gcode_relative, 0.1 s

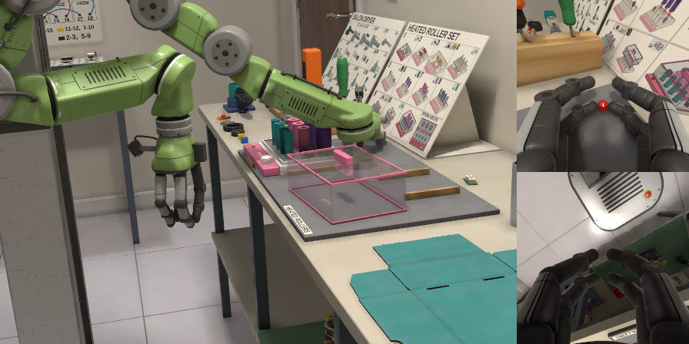R 140 -175 816, 0 0 -100, 50 87 0, 9, tips 18 -12 147, 18 12 146, -18 12 146, -18 -13 147. L 641 274 819, 41 86 -30, 91 -42 1, 20, tips 18 18 147, 18 -18 147, -18 -14 145, -18 15 145. Base. Camera 51 -1343 1245, 18 94 -29, 98 -21 -6

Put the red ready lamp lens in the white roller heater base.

T2 G91 G1 X0.0 Y0.0 Z0.0 A0.0 B0.0 C0.0 S26.3
T2 M100 (middle) 0.0 -1.8 -0.4
T2 M100 (ring) 0.0 1.2 0.0
